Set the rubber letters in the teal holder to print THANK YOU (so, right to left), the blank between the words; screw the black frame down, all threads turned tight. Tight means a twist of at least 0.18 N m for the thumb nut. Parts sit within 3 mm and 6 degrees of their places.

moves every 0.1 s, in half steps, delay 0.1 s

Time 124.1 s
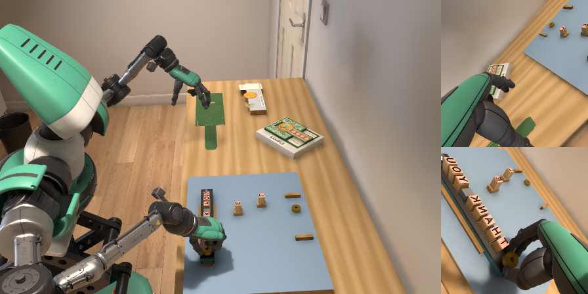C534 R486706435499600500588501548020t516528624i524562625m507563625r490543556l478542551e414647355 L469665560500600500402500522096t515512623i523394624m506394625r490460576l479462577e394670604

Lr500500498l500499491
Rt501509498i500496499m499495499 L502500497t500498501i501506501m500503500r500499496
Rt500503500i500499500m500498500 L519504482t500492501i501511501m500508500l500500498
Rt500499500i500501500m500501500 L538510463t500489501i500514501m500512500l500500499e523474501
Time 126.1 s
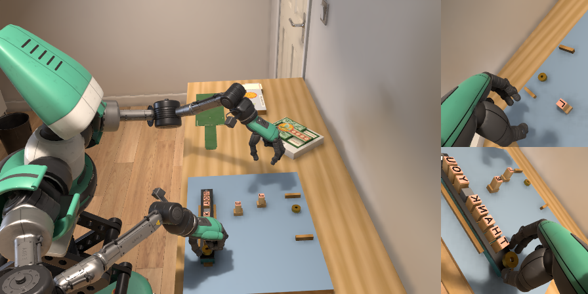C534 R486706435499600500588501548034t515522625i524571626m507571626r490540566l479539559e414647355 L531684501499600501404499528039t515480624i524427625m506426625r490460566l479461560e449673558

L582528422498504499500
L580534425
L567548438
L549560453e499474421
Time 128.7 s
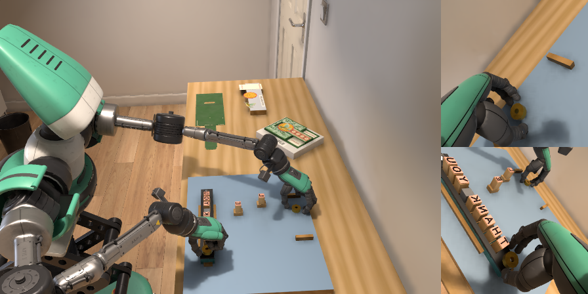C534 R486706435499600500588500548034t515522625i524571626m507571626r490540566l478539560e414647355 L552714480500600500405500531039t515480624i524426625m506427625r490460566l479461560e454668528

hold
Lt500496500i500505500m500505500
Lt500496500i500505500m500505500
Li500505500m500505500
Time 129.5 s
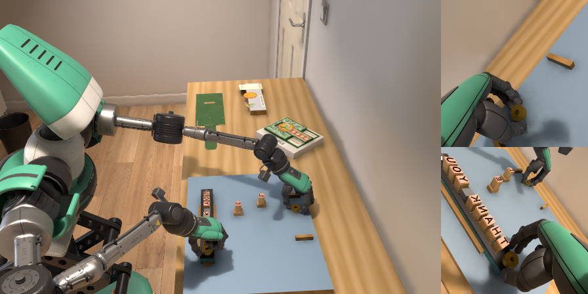C534 R486706435499600500588500548034t515522625i524571626m507571626r490540566l478539560e414647355 L552714480500600500405500531022t515474625i524436626m506438626r490460566l479461560e454668528

Lt500494499i499502499m500501499r500500499
Lt500490497i499504498m500503498r500500497l501500498
L497498501t501487496i499505498m500505497
L489482502500496500500t501488497m500505498r500500497l501500497
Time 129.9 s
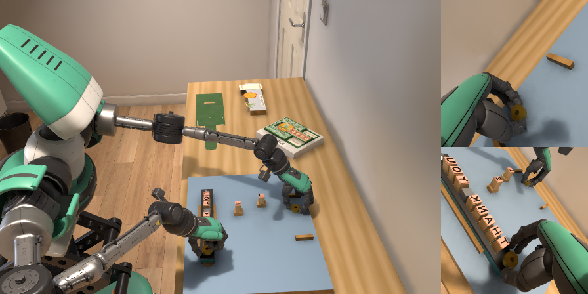C534 R486706435499600500588500548034t515522625i524571626m507571626r490540566l478539560e414647355 L552714480500600500405500531020t515473624i524437625m506439625r490460564l479461558e454669528

L477460506500488500500t501488497i499507498m500506498r500500497
L451448513500476500500r500500497l501500497
L425448520500466500500r500500497
L408456524500458500500
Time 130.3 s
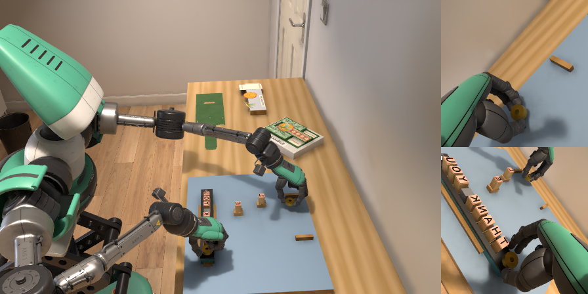C534 R486706435499600500588500548034t515522625i524571626m507571626r490540566l478539560e414647355 L545707482500600500402500520019t515472624i524437625m506439625r490460561l479461555e454669536

L402462526500454500500r500499497l500500498
L397474526499452502500e487508556
L394488527501450503500e488508544
L392496527501450503500r499499498l500499499e488512533
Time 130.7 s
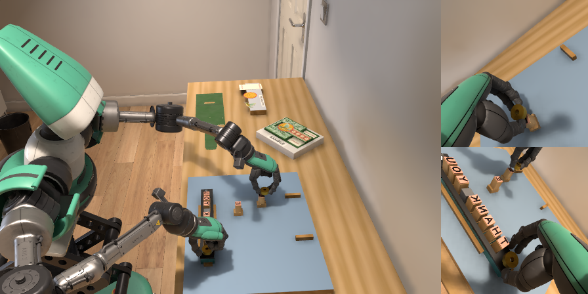C534 R486706435499600500588501548034t515522625i524571626m507571626r490540566l478539560e414647355 L523700488501600499401501484019t515472624i524437625m506439625r490459558l479461553e451673553

L392498527501450503500e487516523
L395496525501452503500e492504519
L402498522501454503500r500499499l500499499e498484518
L416498519501460503500e502464518
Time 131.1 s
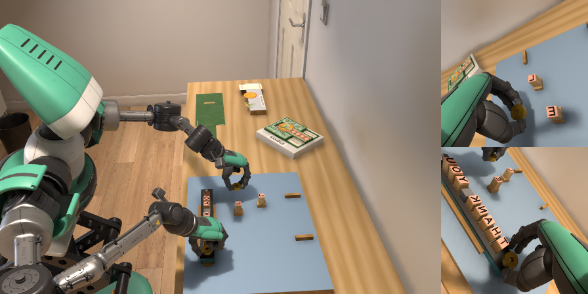C534 R486706435499600500588501548034t515522625i524571626m507571626r490540566l478539560e414647355 L502700493501600499412500453019t515472624i524437625m506439625r490458557l478460552e449674558

L427496517501466503500e503436521
L432496516501470503500e504416519
L434498517501470503500e501414517
L451512513501476503500e499438509
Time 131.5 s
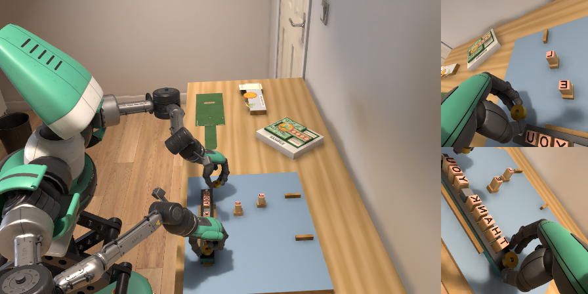C534 R486706435499600500588501548034t515522625i524571626m507571626r490540566l478539560e414647355 L488700496501600500424500434019t515472624i524437625m506439625r490458556l478459551e449660563

L471520507501486503500e499462502
L489518502e500482500
L497508501
hold
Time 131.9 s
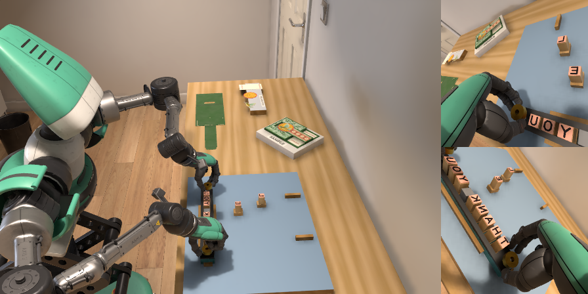C534 R486706435499600500588501548034t515522625i524571626m507571626r490540566l478539560e414647355 L484703497500600500429500430019t515472624i524437625m506439625r490458556l478459551e449655563

hold
hold
L497502501
L494506501501500503500e499492502
L493508503e498488503
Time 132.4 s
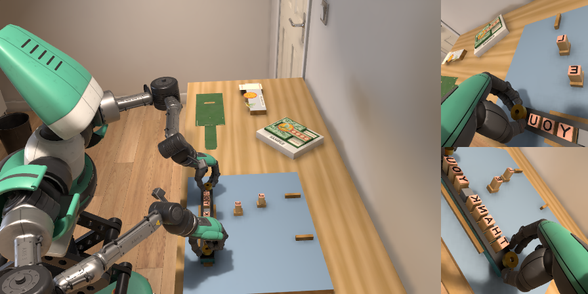C534 R486706435499600500588501548034t515522625i524571626m507571626r490540566l478539560e414647355 L483704497499600500429499430019t515472624i524437625m506439625r490458556l478459551e449655563

L494506501e499486502
L497508501e499488502
L500508500e499486502
L500508500e499484497
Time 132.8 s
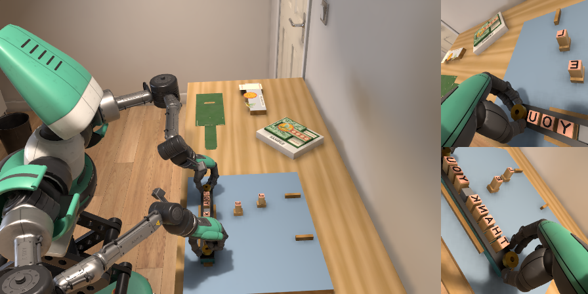C534 R486706435499600500588501548034t515522625i524571626m507571626r490540566l478539560e414647355 L483706498498600500429499430019t515472624i524437625m506439625r490458556l478459551e449653563

L498508499e499486502
L500498500e500502500
hold
hold
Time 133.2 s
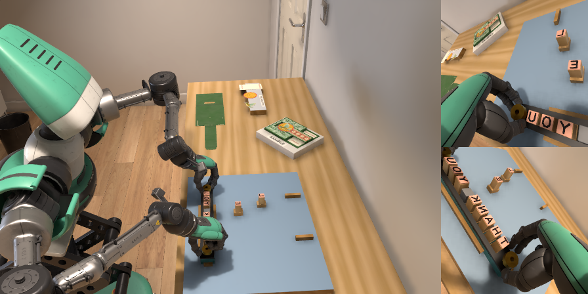C534 R486706435499600500588500548034t515522625i524571626m507571626r490540566l478539560e414647355 L483706498498600500429499430019t515472624i524437625m506439625r490458556l478459551e449650563

Lt502488497r500499499l500499499
hold
hold
L497492501
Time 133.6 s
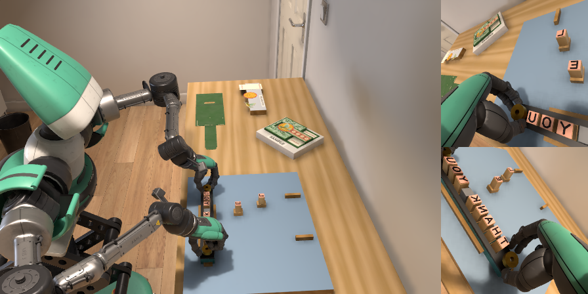C534 R486706435499600500588501548034t515522625i524571626m507571626r490540566l478539560e414647355 L483706498498600501429499430019t516473624i524437625m506439625r490457555l478458550e449651563

L497484501e498482499
L498484499e498480499
hold
hold
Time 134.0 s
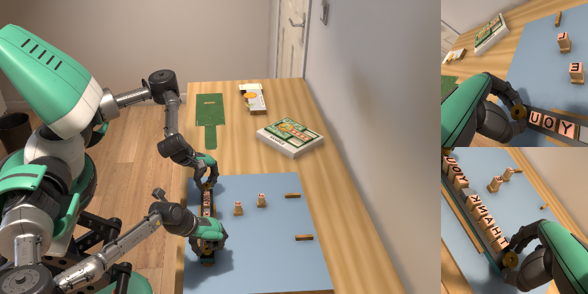C534 R486706435499600500588501548034t515522625i524571626m507571626r490540566l478539560e414647355 L483703498498600500429499430019t516473624i524437625m506439625r490457555l478458550e448649563

hold
L499502502
L499504502498502499500e497492505
L499506502e497488501
L499506502e497484501
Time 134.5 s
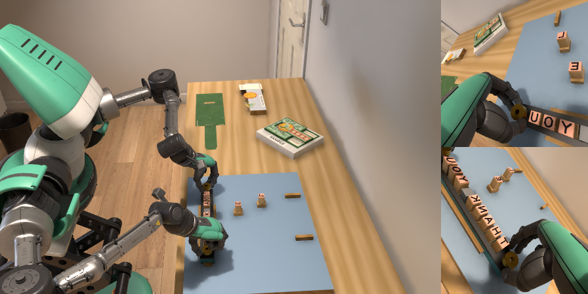C534 R486706435499600500588501548034t515522625i524571626m507571626r490540566l478539560e414647355 L483704498499600500428499430019t516473624i524437625m506439625r490457555l478458550e448647563

L500508500e499482494
L500508500e499484494
L500506500e499486494
L498506499e499490497
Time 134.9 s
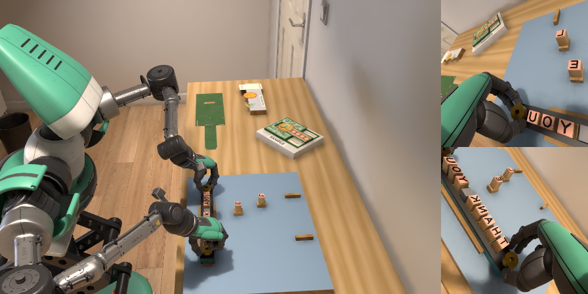C534 R486706435499600500588500548034t515522625i524571626m507571626r490540566l478539560e414647355 L483706498499600500428499430019t516473624i524437625m506439625r490457555l478458550e448644563

L500498500e500502500
hold
hold
hold
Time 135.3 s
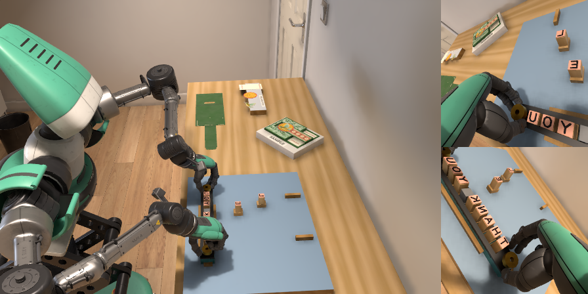C534 R486706435499600500588500548034t515522625i524571626m507571626r490540566l478539560e414647355 L483706498499600500428499430019t516473624i524437625m506439625r490457555l478458550e448644563

hold
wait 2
L497502501
hold
hold
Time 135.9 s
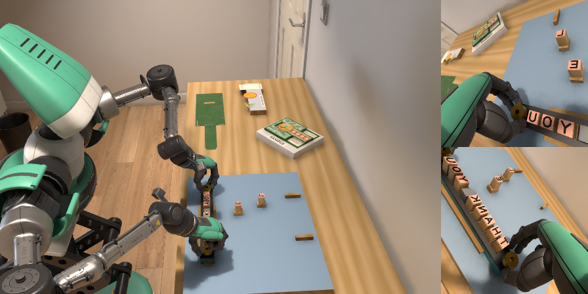C534 R486706435499600500588500548034t515522625i524571626m507571626r490540566l478539560e414647355 L483706498499600500428499430019t516473624i524437625m506439625r490457555l478458550e448644563

L500504500
hold
L500502500
hold
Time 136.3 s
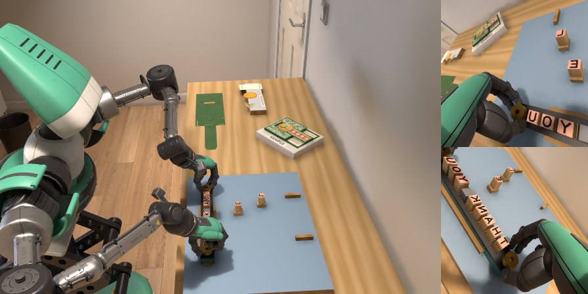C534 R486706435499600500588500548034t515522625i524571626m507571626r490540566l478539560e414647355 L483706498499600500428499430019t516473624i524437625m506440625r490457555l478458550e448645563

hold
hold
Lt500488497
hold
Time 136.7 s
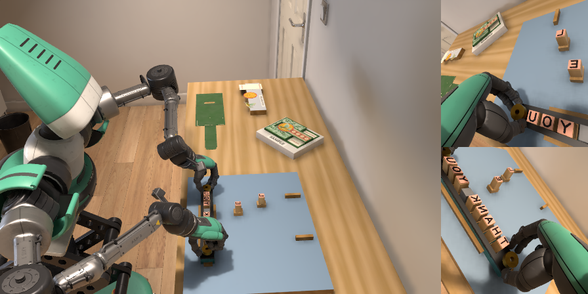C534 R486706435499600500588500548034t515522625i524571626m507571626r490540566l478539560e414647355 L483706498499600500428499430019t516473624i524437625m506440625r490457555l478458550e448645563

hold
hold
L500498500
L499496502e499486494
L498496503498498499500e496478499
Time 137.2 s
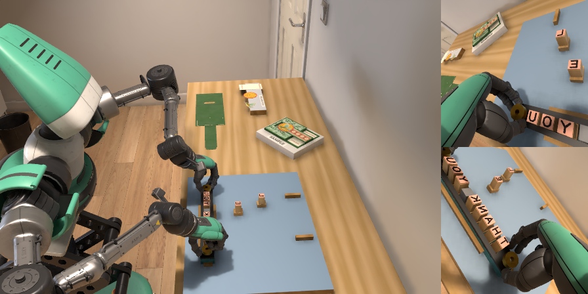C534 R486706435499600500588500548034t515522625i524571626m507571626r490540566l478539560e414647355 L483706498499600500428499430019t515473624i524437625m506440625r490457555l478458550e448644563

L499496504e494480506
L499496504497498498500e495490504
hold
hold
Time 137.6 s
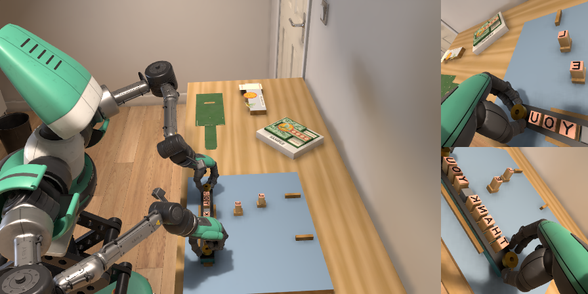C534 R486706435499600500588500548034t515522625i524571626m507571626r490540566l478539560e414647355 L482705499500600498429499429019t515473624i524437625m506439625r490457555l478458550e447641563

hold
hold
L502500501
L501502503
L499504502
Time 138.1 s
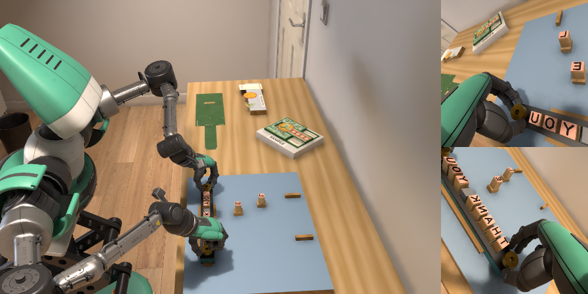C534 R486706435499600500588500548034t515522625i524571626m507571626r490540566l478539560e414647355 L483705499500600498429499429019t515473624i524437625m506439625r490457555l478458550e447641564

L500506500
L500508500
L500498500
hold
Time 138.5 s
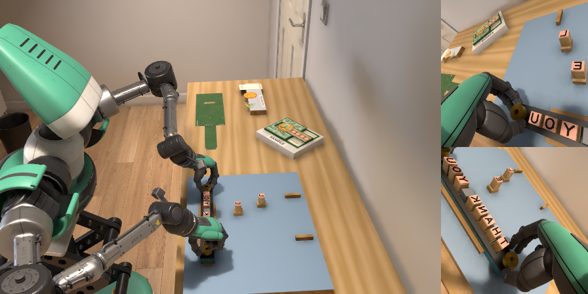C534 R486706435499600500588500548034t515522625i524571626m507571626r490540566l478539560e414647355 L483706499500600498429499429019t515472624i524437625m506439625r490457555l478458550e447642564

hold
hold
hold
hold
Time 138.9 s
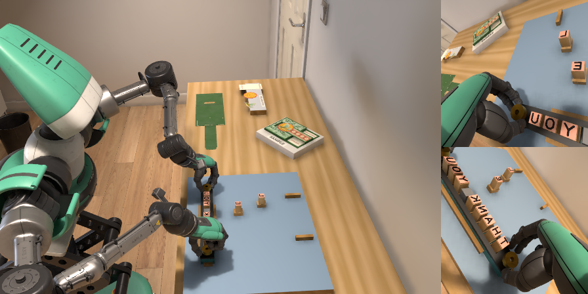C534 R486706435499600500588501548034t515522625i524571626m507571626r490540566l478539560e414647355 L483706499500600498429499429019t515472624i524437625m506439625r490457555l478458550e447641564

Lt502490498i499505499
L500500500t502492499m500504498
L498502499r500500501l501500501
hold
Lt500491498
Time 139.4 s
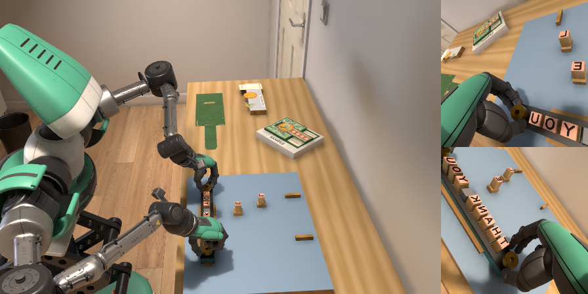C534 R486706435499600500588500548034t515522625i524571626m507571626r490540566l478539560e414647355 L483706499500600498429499429020t516473625i524437626m506440625r490457556l478458551e447642564

L500498500
L501498498
hold
L498502499
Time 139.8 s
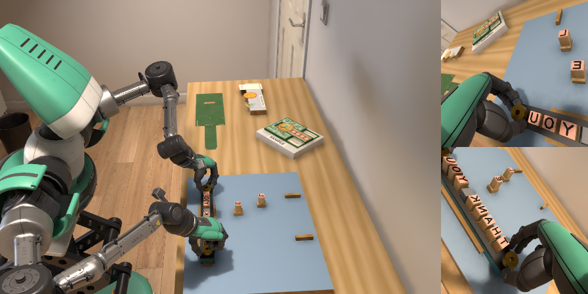C534 R486706435499600500588501548034t515522625i524571626m507571626r490540566l478539560e414647355 L483706499500600498429499429020t515473625i524437626m506440625r490457556l478458551e447642563

hold
L500502500
L500500500
L500502500
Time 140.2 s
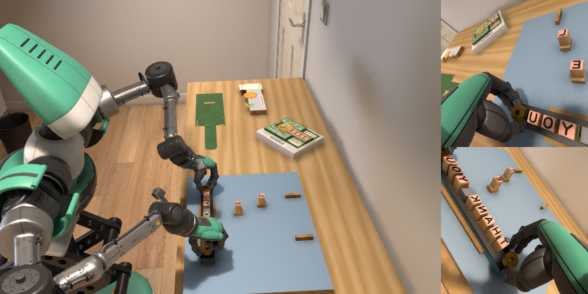C534 R486706435499600500588501548034t515522625i524571626m507571626r490540566l478539560e414647355 L483707498500600498429499429020t515473625i524437626m506439625r490457556l478458551e447642563

hold
hold
L500500500
L500502500
hold
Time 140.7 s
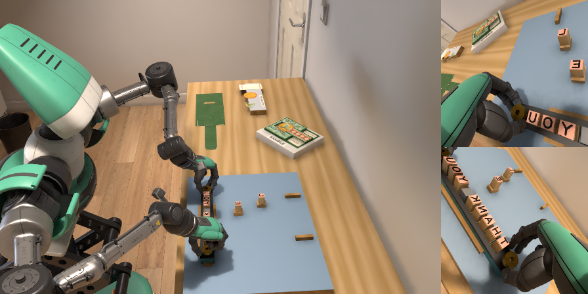C534 R486706435499600500588501548034t515522625i524571626m507571626r490540566l478539560e414647355 L483707498500600498429499429020t515473625i524437626m506439625r490457556l478458551e447642563

hold
Rt500502500i500498500m500498500 Lt501490498
Rt500506500i500494500m500494500 Lt501489497
hold
Rt499505500i500494500m500494500
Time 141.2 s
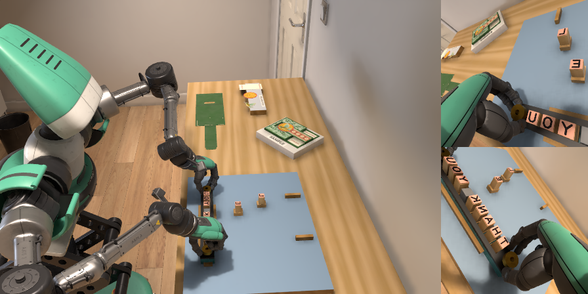C534 R486706435499600500588501548025t516526625i524566626m507566626r490540566l478539560e414647355 L483707498500600498429499429020t515473624i524437626m506439625r490457556l478458551e447642563

Rt499500500i500494500m500494500 Lr500500499
Ri500494500m500499500
Rt500503499i499498499m499498499
Rt501510498i499498499m499496498r500500499l500501499
Rt501514497i499496499m499494498r500500497l501500497
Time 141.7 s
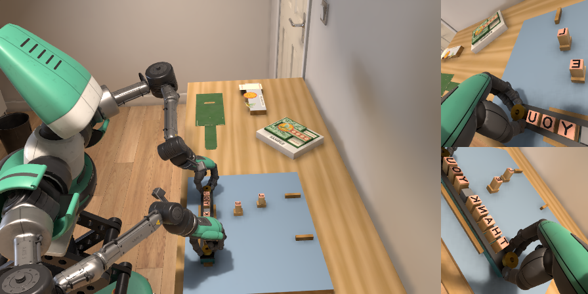C534 R486706435499600500588500548022t515526625i524562626m506564626r490540566l478539560e414647355 L483707498500600498429499429020t515473624i524437626m506439625r490457556l478458551e447642563

Rt501512497i499495499l501501497
Rm500494498r500500497
R500500500502514497500t500511497r500500497l501501497 L500500500505514496500
R498500499503534492500t500512497i499494498 L498498499510534492500
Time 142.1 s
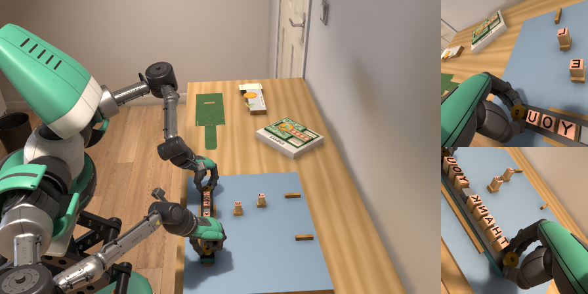C534 R486706435500600501589500546020t515528624i524562626m506563626r490540562l479540556e414647355 L483707498501600499427500432020t515473624i524437626m506439625r490457556l478458551e447642563

R497500501503556492500r500500497l500500498 L498498499508556491500
R499500502501570496500t501512497m500493497r500500497l500500498 L500500500505570496500e469490554
R501500503500578500500t502513497l500500498e559466534 L501500503503578499500t500488497i499507498m499505498
R501500503499580502500t502514497i499494498m500492497r500501497l500501498 L501498503501580498500t500486496i499508497m499506498
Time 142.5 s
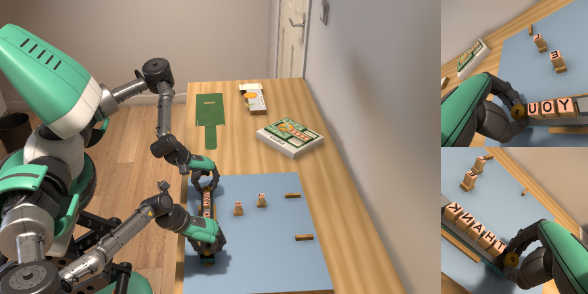C534 R486706435504600501599496510020t514528624i524562626m506564626r490540559l479540554e417646357 L483707498504600502407505463020t516472624i524437626m506439625r490457556l478458551e444641569

R501500503499580502500t503515496l500501498 L501498503500582500500t500485496i499509497
R501502503499580502500i499493498e577470562 L501500503500582500500
R500502500499580502500r500501499l500501499 L502500501500580500500
R500502500499576502500e564478566 L500498500501576498500e454508549
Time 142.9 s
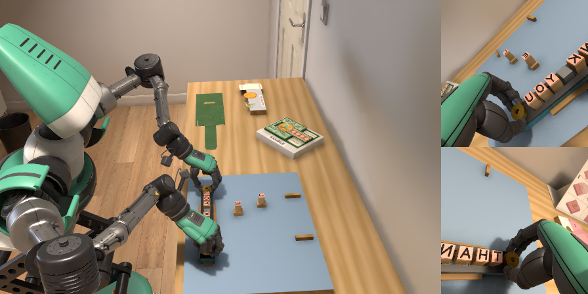C534 R486706435504600499590496456019t514528624i524562625m507564626r490541557l478541551e431639367 L483707498504600500402504518019t516472624i524437626m505440625r490457556l478458551e434642583

R499502502499554502500 L500498500498554499500
R499500502499526502500r499502499 L500498500498526499500
hold
hold
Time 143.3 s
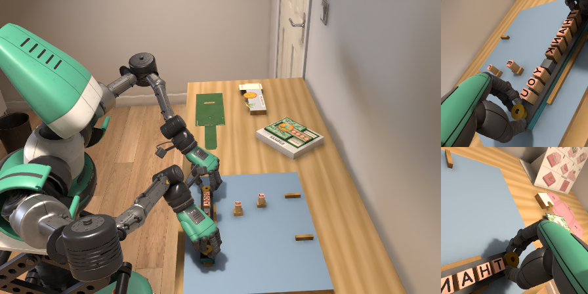C534 R486706435503600497572496431019t514529624i524562626m507564626r490543556l478542551e439637376 L483707498505600498412505548019t516472624i524437626m505440625r490457556l478458551e428644589

R500502500500492500500t503513497i498494498 L500498500500490500500t500488497i499508498m500505498
R500502500500478500500t501506499i499497499m500496499 L499500502500478500500t500494499i499504499m500502499
R498500499500454500500t500499500i501500500m500501500 L498500499499454502500t500501500i500499500m500499500
R498500499500430500500i501501500e442514443 L498500499499430502500e541484455
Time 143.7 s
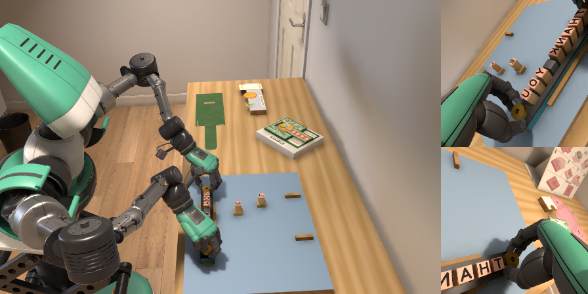C534 R486706435503600497578496438020t515528625i524562626m507564626r490543556l478542551e438637375 L483707498505600499408505539020t515472624i525436626m505439625r490457556l478458551e429644588

R498502499501410498500t499498500i500502500m500502500 L497500498498410499500t501502500i500498500m500499500
R497500498501398498500t499498500i499502500m500502500 L498498496498400499500t501502500i500498500m500498500
R498498496501394498500t499496500i500504500m500504500e402546434 L499498494498394499500t501503500i500496500m500496500e567492405
R499498497501396498500t500495499i500507499m500507499r500500503l501498503 L498500496499394502500t500505500i499494500m500492500r500500503l500502502
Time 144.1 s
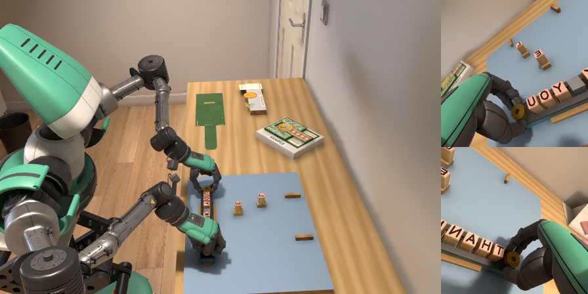C534 R486706435503600499600497496026t514526625i524565626m507567626r490543556l478542551e425642362 L483707498505600500403505477025t516475624i525434626m505437626r490457556l478458551e438642577

R501496498502410497500t501498500m500505499r500498506l500499503 L497500498502410501500t499503500i499496500r500501504l500501503e545496412
R501498498502430497500i499504500m500502500r501496505l501498506 L498502499502430501500t499501500m501496500r500502507l501502506e528482428
R501496498502460497500i499501500r500498505l500499504 L500500500502460501500r500501504
Rr500501503l500500503 Lt500499500r499499503l500500503
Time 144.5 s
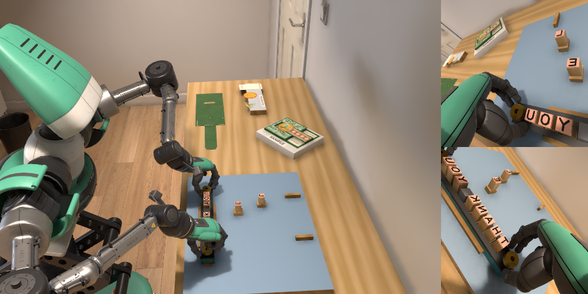C534 R486706435504600502585496552034t515523624i524572625m507572626r490540562l479539556e411649354 L483707498504600504432505427034t515478624i524429626m506430626r490459562l479461557e448639559

R500498500502498501500i500499500r500501503l500500502 Lr500500502l500500502
Rm500499499r500500502 L499500502500500500500r500500502l500500502
hold
Rr500500502l501500501 Lr500501501
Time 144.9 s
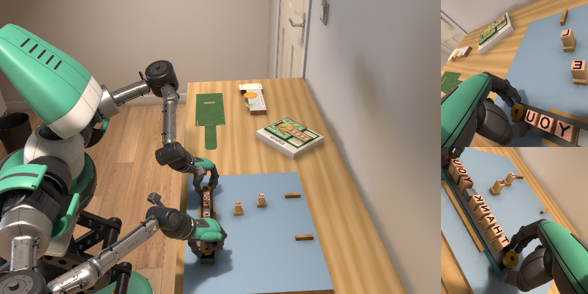C534 R486706435504600503585496553033t515523625i524571625m507571625r490541565l478540558e411649354 L482707498503600504433505426033t515477624i524429626m506430626r490459564l479461559e448639558

Rt500506500i500495500m500495500r500500501 L498498499t500495500i500507500m500506500r500501502
hold
Ri500495500 Li500507499m500506499
Rt500500499i500495500m500495500 Lt500496500i500507499m500506499
Rt500500499i500495500m500495500 L500500500t499500500i500503500m500501500
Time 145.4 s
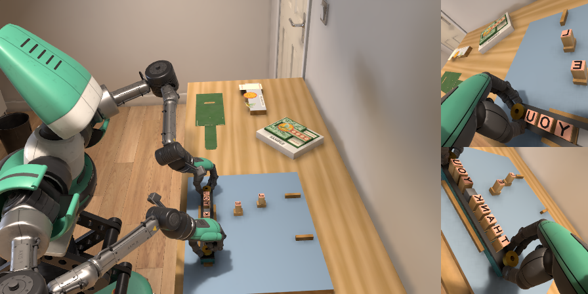C534 R486706435503600503585496553024t515527625i524566625m507566625r490540566l479540559e411649354 L482707498503600504433505426023t515473624i524435626m506435625r490460566l479461559e448639558

Ri500499500 Lt500494499i499504499m500503499r500500499
Rt500505499i499499499m499500499 Lt501488497i499505498m500504498r500500497l500500497
Rt501511498i499497498m499498498r500500498l500500498 Lt502485496i499507498m500506498l501500497
Rt501514497i499494498m499496498r500500497 Lm499506498r500500497
Rl500500497 Lt501486496i499508498m499507497r500500497l501499498
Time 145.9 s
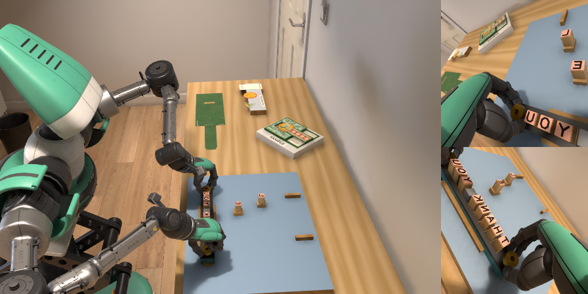C534 R486706435503600503585496553021t515528624i523564625m506564625r490540565l479540558e411649354 L482707498503600504433505426020t515472624i524437626m507436625r490460564l479460557e448639558

R499500502500516500500m500495498r500500497 L500500500500516500500r500500497l500500498
R499500502499544502500i499493498r500500497l501501498 L500500500500544500500r500500497l500500498e483488534
R499498502499574502500t502511497l501501498 L499498502500574500500r500500497l500500498
R499498502499596502500t503512497i499493498m500494498r500500497l500501498 L499498502500598500500
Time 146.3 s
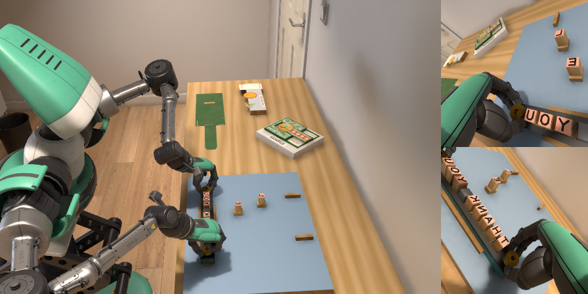C534 R486706434503600502593496536020t514529624i524564625m506564625r490540561l479540555e414647355 L482707498504600503420505440020t515471624i524437626m506437625r490460560l479460554e445637565

R498498503500610500500l500500498 L499500502503610499500m500507498r500499497l500499498e440502599
R498498503500616500500r500501497l500500498e607480567 L499500502503614499500e459500559
R499498502497608501500l500501498 L499500502501608498500
R499500502499594502500e584482572 L499500502498594499500r499499499l500499499
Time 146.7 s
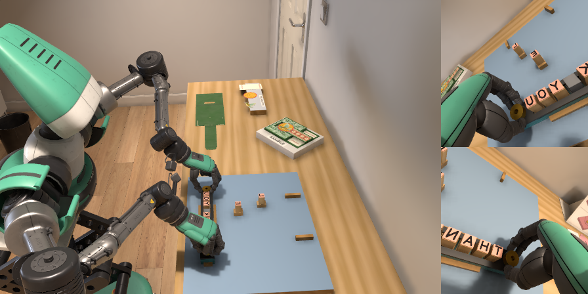C534 R486706435504600500596496472020t514529624i524564625m506564625r490541559l479541553e427643363 L482708498504600502400504501019t516471624i524438626m506437625r490459557l479459552e437637578

R499498502497566501500i499492498r499501498l500501498 L499498502498566499500
R499498502497534501500 L500498500498532499500
Lr500499499
L500498500500502500500
